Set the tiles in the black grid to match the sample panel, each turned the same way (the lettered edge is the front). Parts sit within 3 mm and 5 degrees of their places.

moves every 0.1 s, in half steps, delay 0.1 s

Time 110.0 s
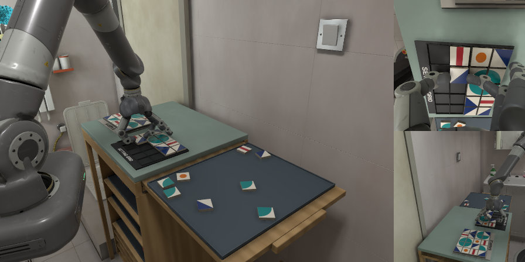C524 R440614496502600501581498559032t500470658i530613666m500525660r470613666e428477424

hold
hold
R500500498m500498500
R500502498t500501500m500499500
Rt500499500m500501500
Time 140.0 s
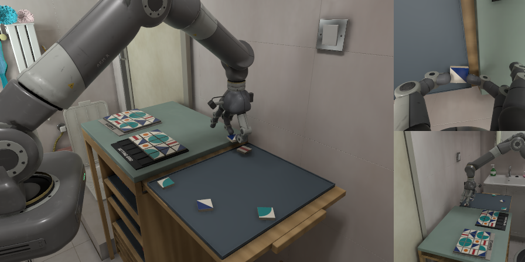C524 R522606482499600503459497591032t500470658i530613665m500526660r470613666e468491411

R399500517500492502500
R399498517500492500500
R397498517500494500500
R397500517500494502500
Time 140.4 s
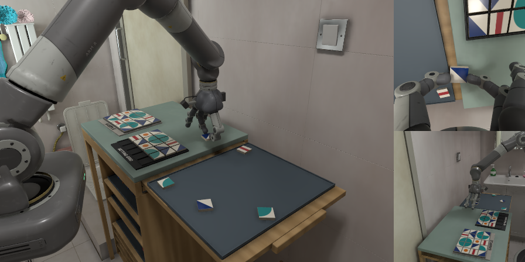C524 R499606485499600503454497589032t500470658i530613665m500526660r470613666e458483411

R399500517501494502500
R399500517501492502500
R397498517500492502500
R397498517500494500500
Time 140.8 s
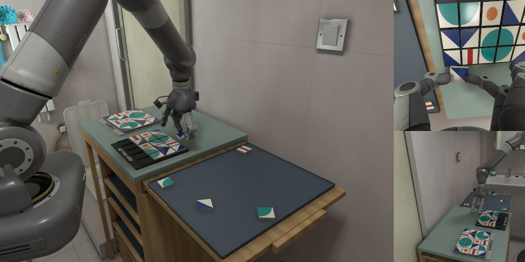C524 R477606489498600504450496586032t500470658i530613665m500525660r470613666e450478412

R399500517500494500500
R399500517500492502500
R399500517500492502500
R398500515500494502500e456490512
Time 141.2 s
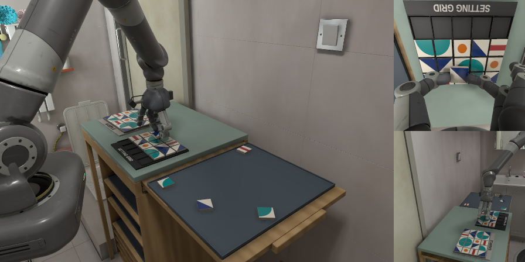C524 R454606493498600504445496584032t500470658i530613665m500525660r470613666e441476414

R397498517502494500500e456492512
R401500518502494500500
R412508514500496502500
R427518512
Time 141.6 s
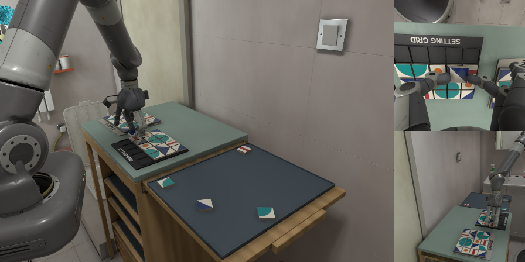C524 R432607497497600504442495581032t500470658i530613665m500526660r470613666e433475418

R449524508
R474524504
R492516500
hold
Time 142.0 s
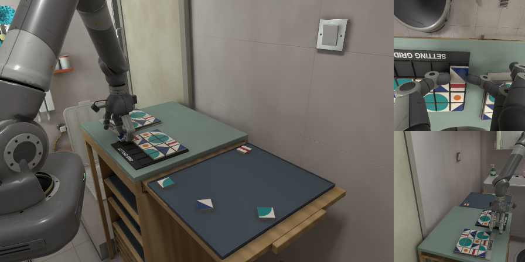C524 R425612498497600504442495581032t500470658i530613665m500525660r470613666e431477422

R498500500502498500500
R500500500
R500500498500500500500
hold
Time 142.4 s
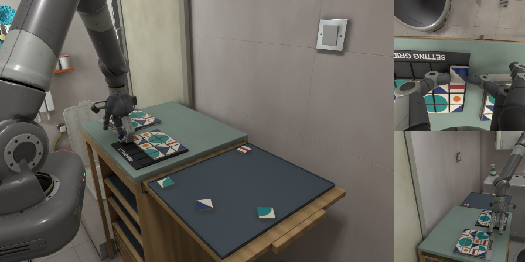C524 R425612498497600504441495581032t500470658i530613665m500525660r470613666e431477421

hold
hold
R502506500
R502512499
R502514499
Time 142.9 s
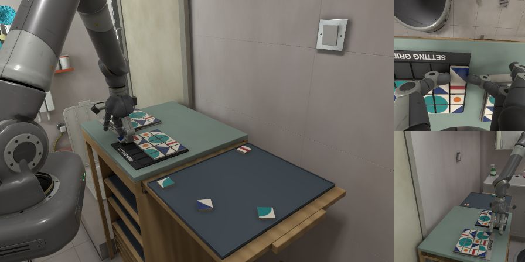C524 R425613498497600504441495581032t500470658i530613665m500525660r470613666e431478422

R500510500
R500506500
hold
hold
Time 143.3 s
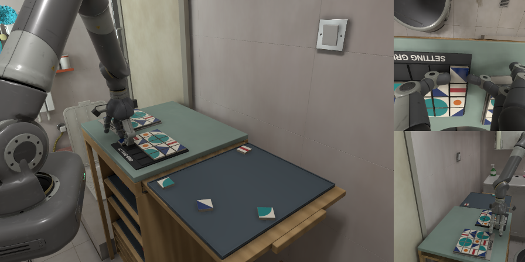C524 R425615498497600504441495581032t500470658i530613665m500526660r470613666e432478423

hold
Rt500501500m500498499
R500500498t500501500m500499500
Rt500498500m500502500
R500498498t500497500m500503500
R505482497t500495500i500501500m500505500r500501499
R513464489t500497500i500506496r500506495
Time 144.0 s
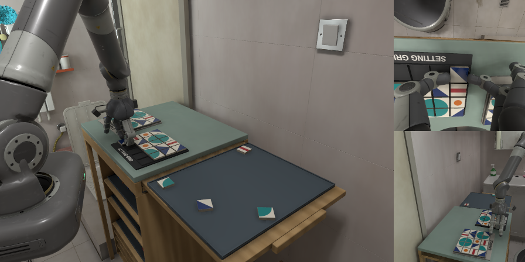C524 R425615497497600504441495581036t500469658i530613665m500528660r470613666e432477422

R534458469500502500500i500508494r500509493
R557464450500506500500i500508494r500509493
R572478439500510500500i500506495r500506495
R575492434498514500500r500504497
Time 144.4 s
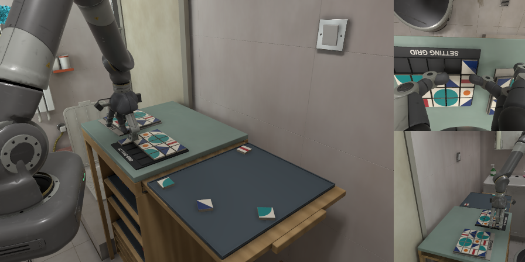C524 R435606490497600505444494583041t500466658i530622659m500531661r470622659e433471411

R578500432498514500500
R577502434498514500500i500501499
R578500432498516500500
R578500432498516500500
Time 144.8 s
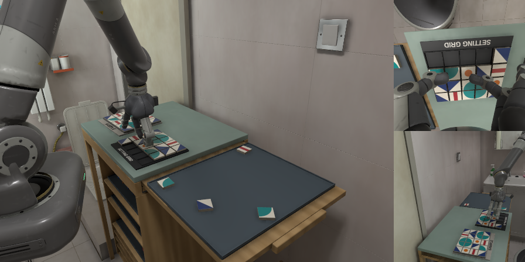C524 R452606475498600505454495588041t500466658i530624657m500531661r470625657e436468402

R580500433498514500500
R577500434498514500500
R577500434498514500500
R578500432498514500500
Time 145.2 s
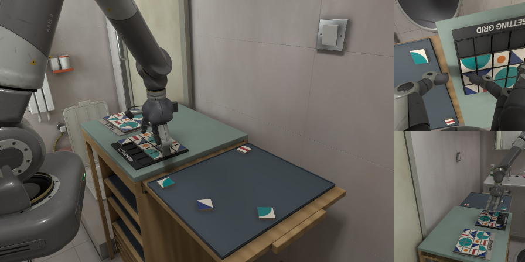C524 R469606460498600504464495593041t500466658i530624657m500531661r470625657e439466394

R578500432500516500500
R578500432500516500500
R578500432498514500500
R577500434498514500500
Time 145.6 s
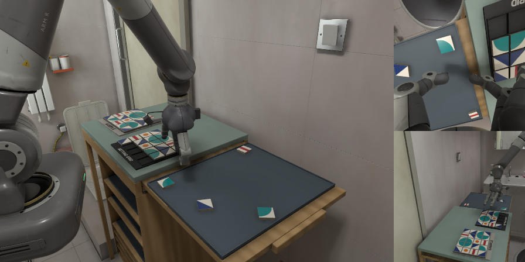C524 R487606444498600504475495597041t500466658i530624657m500531661r470625657e444466388

R577500434499514498500
R578500432499514498500
R578498432498516500500
R577500434498516500500
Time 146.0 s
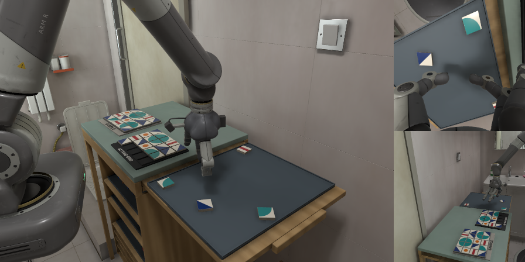C524 R504606429499600504486496599041t500466658i530624657m500531661r470625657e449468384

R578500432499514498500
R577500434500514498500
R578500432500514500500e533516489
R578502432498514500500
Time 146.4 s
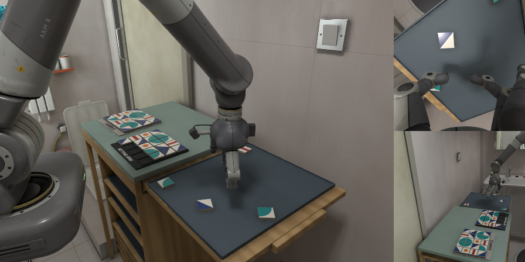C524 R522606414500600504497496600041t500466658i530624657m500531661r470625657e457471380

R572514437498512500500
R567530442499510498500
R549544458500506498500
R528550478
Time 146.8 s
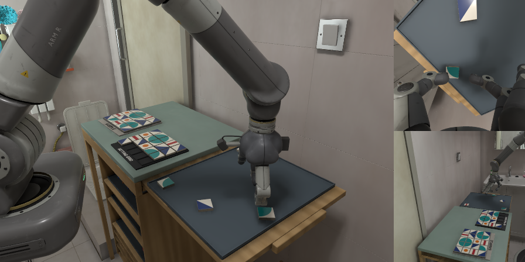C524 R537611401500600503506497600041t500466658i530624657m500531661r470625657e467477378

R511542490
R503530497
R500514500
hold
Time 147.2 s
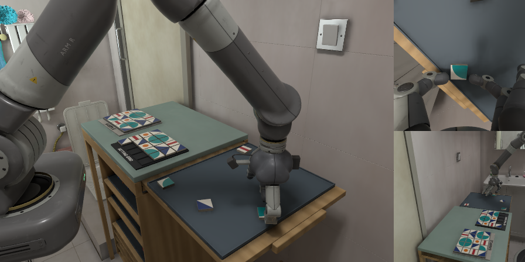C524 R540619399500600503506497600041t500466658i530624657m500531661r470625657e472481378

hold
hold
R500506500
R500510500
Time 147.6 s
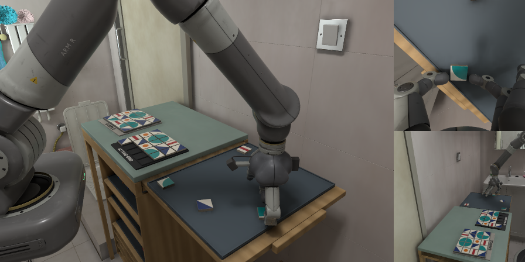C524 R540619399501600503506497600041t500466658i530624657m500531661r470625657e472481378

R500510500
R500508500
R500506500
R500502500
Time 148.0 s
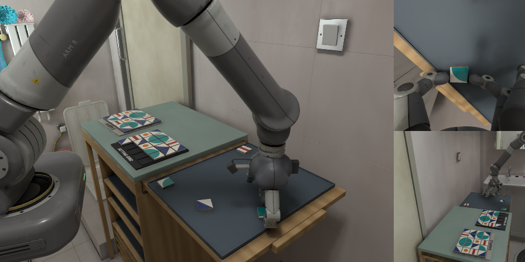C524 R540621399500600503506497600041t500466658i530624657m500531661r470625657e473482378

hold
hold
Rt500506500m500494499
hold
hold
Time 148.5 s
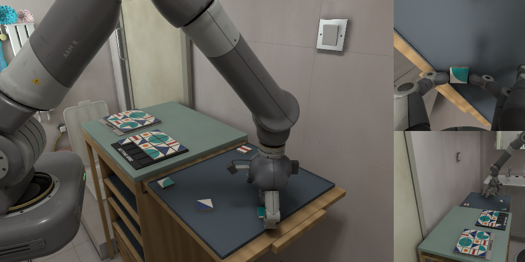C524 R540622399500600503506497600036t500469658i530624657m500528660r470625657e473482378

Rt500504500m500495500
Rt500499500m500498500
Ri500496504m500497499r500497502
R500498500t500501499i500494505m500496498r500496504
R500496500i500493506r500496504
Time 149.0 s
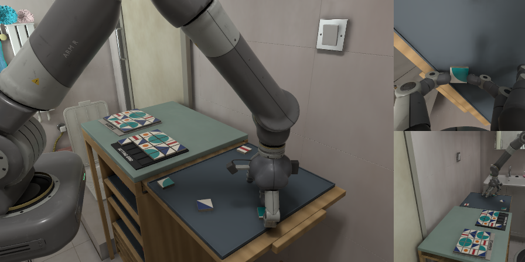C524 R540621399500600503506497600032t500470658i530623659m500525660r470622659e473482378

R498486500i500495504r500493505
R498468501i500495504r500497503
R487450511500504500500i500496503
R469436526500508500500
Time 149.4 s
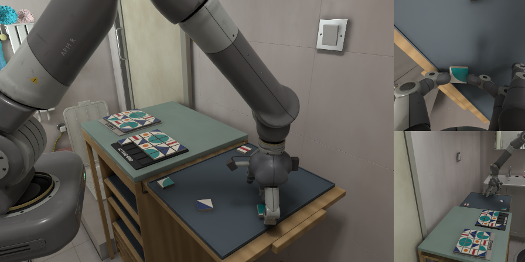C524 R539616399501600503506497600032t500470658i530616664m500525660r470614666e468478378

R449442541500512502500
R434464554500516502500
R426486562500520500500
R421496565500520500500
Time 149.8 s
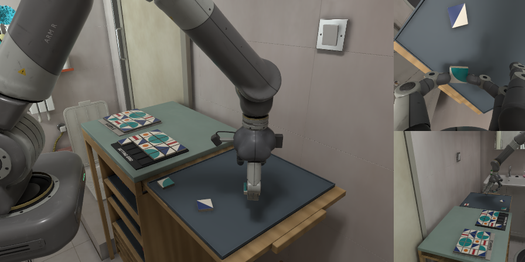C524 R527606409501600503517497598032t500470658i530614666m500525660r470616664e456471382

R421498565500520502500
R421500565501520502500
R421502565502518500500
R421500565500518500500
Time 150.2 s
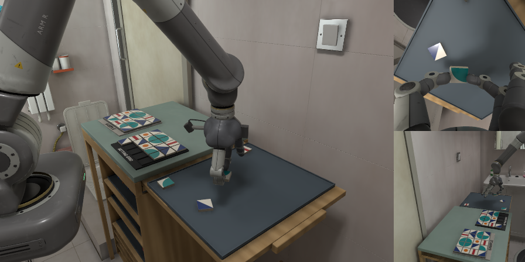C524 R509606424502600503533496594032t500470658i530614666m500525660r470616664e447467387

R421498565500520502500
R422498568501520502500
R421500565502520500500
R421500565502518500500
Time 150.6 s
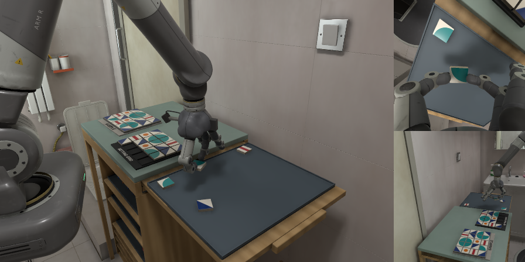C524 R492606439502600503547496588032t500470658i530614666m500525660r470616664e439465391

R421500565500518500500
R423500566500520500500
R421500565502520500500
R421500565502520500500
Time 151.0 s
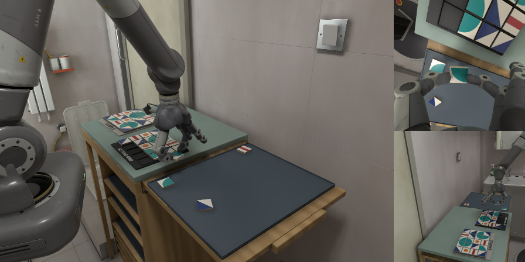C524 R474606454503600503560496580032t500470658i530614666m500525660r470616664e432465397

R421500565501520502500
R421500565501520502500
R421500564502520500500
R423498566502518500500
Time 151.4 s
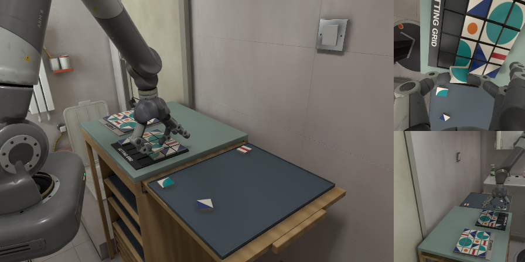C524 R456606468503600503572496569032t500470658i530614666m500525660r470616664e427466404

R423500566500516500500
R423502564500516500500
R431508558502512500500
R444518546
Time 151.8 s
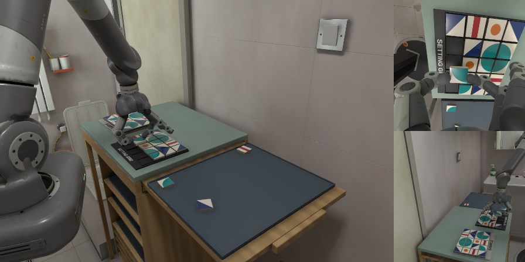C524 R439606483504600502580496559032t500470658i530614666m500525660r470616664e422469412

R462524530
R480522516
R493516504
Rt500503499i500499501m500498500
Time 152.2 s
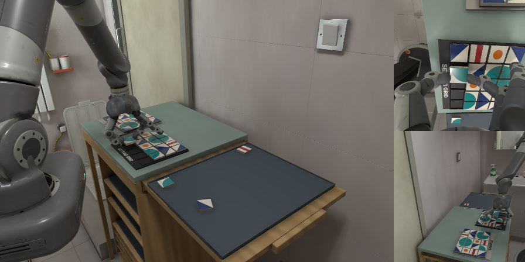C524 R432611489504600503581495559032t500470658i530614666m500525660r470616664e420472418

hold
R500498500
Rt500502499i500500499m500497499
hold
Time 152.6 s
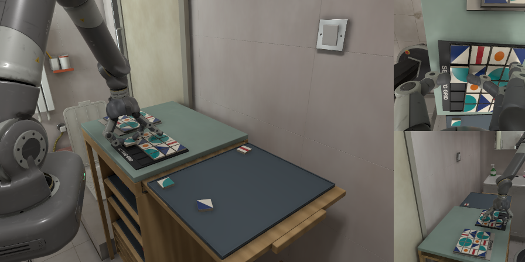C524 R432612489504600503581495559032t500471658i530613666m500526661r470616664e420472418

Ri500500499
hold
hold
R500506500
R500512500
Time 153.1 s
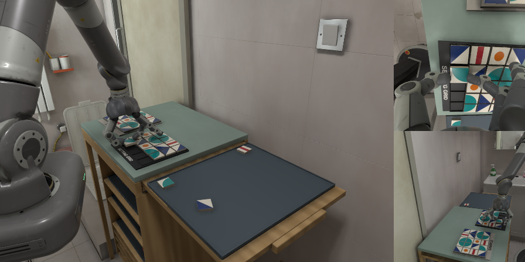C524 R432612489504600503581495559032t500471658i530613666m500526661r470616664e421472418

R500514500
R500510500
R500506500
hold
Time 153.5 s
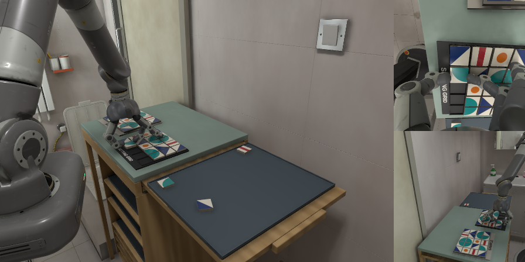C524 R432615489504600503581495559032t500471658i530613666m500526661r470616664e421473420

hold
hold
R499500498499500498500t500501499m500498499r500501499
Rt500499500m500499500r500501500
